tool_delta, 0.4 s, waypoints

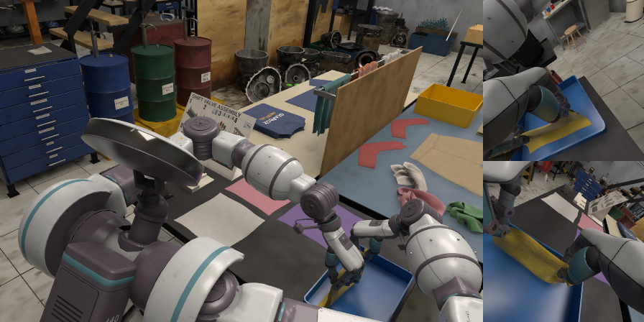R 429 854 808, 0 100 0, -76 0 65, 0, tips 22 47 153, 31 64 155, 6 60 153. L 319 823 675, 0 100 -1, -75 0 66, 0, tips 19 -48 154, 30 -61 154, 3 -60 154. Base. Camera 941, 3 53 85, 100 -5 0

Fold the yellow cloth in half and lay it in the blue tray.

R500467527500500500500t504535484i497474488m501492495 L500466529500500500500t507464484i498522489m503511494 B500500500
